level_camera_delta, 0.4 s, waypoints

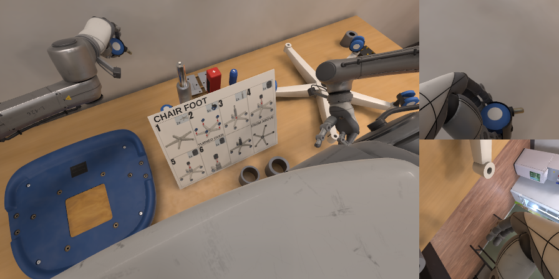R 368 575 267, -49 35 -80, 83 46 -30, 80, tips 11 3 134, 26 99 135, 7 99 135, -11 44 71. L -314 436 577, -24 80 55, -25 50 -83, 33, tips 14 -23 134, 26 -79 136, 6 -66 133, -11 -47 60. Base. Camera 732, 0 88 47, 100 0 0

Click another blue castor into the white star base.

R500500500500500500501t500500500i500500500m500501500r500500499 L499488502501501500485t499480496i498518496m500502499r500500500 B500500500
